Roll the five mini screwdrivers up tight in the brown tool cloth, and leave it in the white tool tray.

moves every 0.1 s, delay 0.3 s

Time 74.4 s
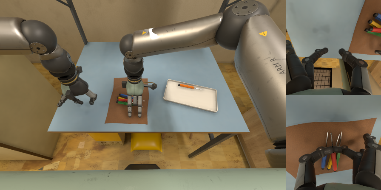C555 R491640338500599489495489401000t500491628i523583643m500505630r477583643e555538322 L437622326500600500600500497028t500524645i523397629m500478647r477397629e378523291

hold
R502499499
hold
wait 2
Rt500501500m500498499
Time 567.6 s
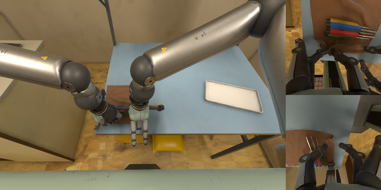C555 R492635310489599502512503401030t500475645i523602629m500523647r477602629e565530320 L467637311513598512598486510000t500500643i523416643m500484645r477414642e392536307

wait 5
R499503497
R498506495499500500500
R498507496
R500506498
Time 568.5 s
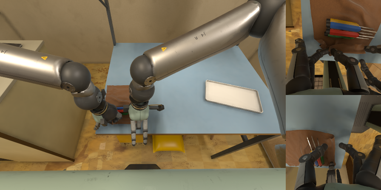C555 R493635310489599502512503401030t500475645i523602629m500523647r477602629e565530320 L467637311513598512598486510000t500500643i523416643m500484645r477414642e392536307

R501506498
R501506498
hold
hold
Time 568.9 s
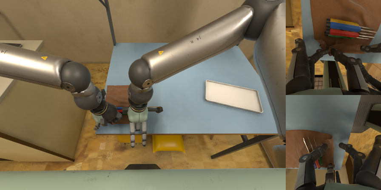C555 R492638309489599501512502401030t500475645i523602629m500523647r477602629e563532321 L467637311513598512598486510000t500500643i523416643m500484645r477414642e392536307

R501499500
hold
hold
R500500499
R500501499
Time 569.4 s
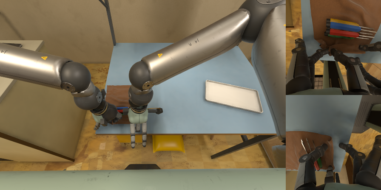C555 R492640309489599501512502401029t500475645i523602629m500523647r477602629e563533321 L467637311513598512598486510000t500500643i523416643m500484645r477414642e392536307

R500502499
R501502499
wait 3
Rm500501501
hold
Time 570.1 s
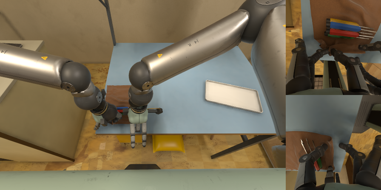C555 R492640309489599501512503401029t500476645i523602629m500523646r477602629e563533321 L467637311513598512599486510000t500500643i523416643m500484645r477414642e392536307

hold
Rt500503500m500498500
R500502500t500505500m500496500
R500502501
Rt500505500
R501501501t500505500m500496500
R501501502t500505500m500496500
Rt500505500m500496500
R501501500t500505500m500496500
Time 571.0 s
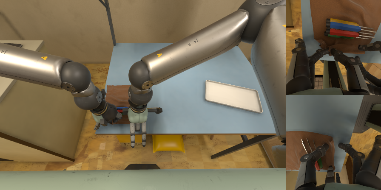C555 R491640310489599501512502401024t500479645i523602629m500521646r477602629e563533321 L467637311513598512599486510000t500500643i523416643m500484645r477414642e392536307

R501501500t500505500m500496500
R501502500t500505500m500496500
R501502500t500505500m500496500
Rt500505500m500496500
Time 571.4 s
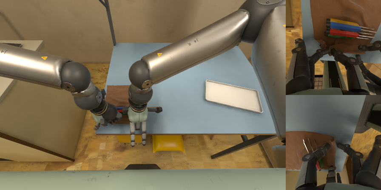C555 R491640310489599501512503401016t500483645i523602629m500517646r477602629e563533321 L467637311513598512598486510000t500500643i523416643m500484645r477414642e392536307

Rt500505500m500496500
Rt500500499m500496500
Rm500496500
Rt500499500m500496500
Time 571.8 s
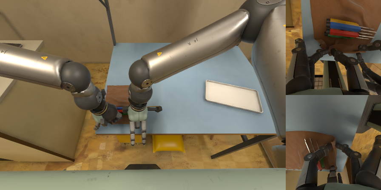C555 R491640312489599502512503401007t500487645i523602629m500512646r477602629e563533321 L467637311513598512598486510000t500500643i523416643m500484645r477414642e392536307

Rm500496500
Rt500499500m500496500
Rm500495500
Rm500495500
